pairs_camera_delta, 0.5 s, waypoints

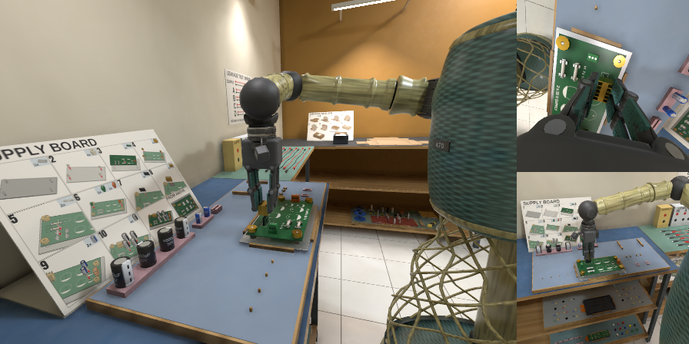R 15 68 568, 5 97 23, -95 -3 31, 23. Base. Camera 300, -5 -97 -24

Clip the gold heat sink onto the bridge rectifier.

position x=+0 y=+8 z=+1 rotation rx=+0.3 ry=+0.3 rz=+0.1 grip=-23 | base forward=+0 left=+0 turn_left=+0.0
